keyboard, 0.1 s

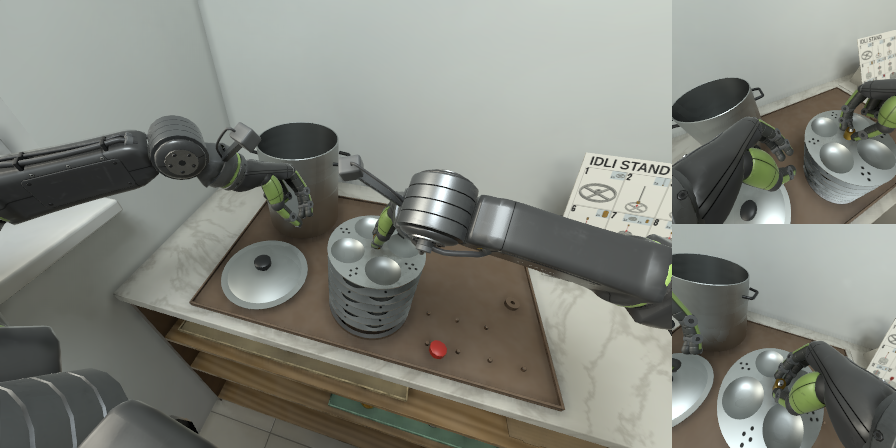R 78 360 351, -29 94 16, 44 -2 90, 10, tips 16 35 124, 24 60 125, 6 59 125, -10 43 56, -22 42 51. L -65 343 392, 45 87 -20, -40 -1 -92, 12, tips 15 -33 125, 24 -60 125, 6 -60 125, -10 -40 66, -22 -39 59. Base. Camera 1440, 0 68 73, 100 0 0

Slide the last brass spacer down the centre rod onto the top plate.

R> f1 x10 thumb 0 -4 1 index 1 3 1 middle 0 2 0
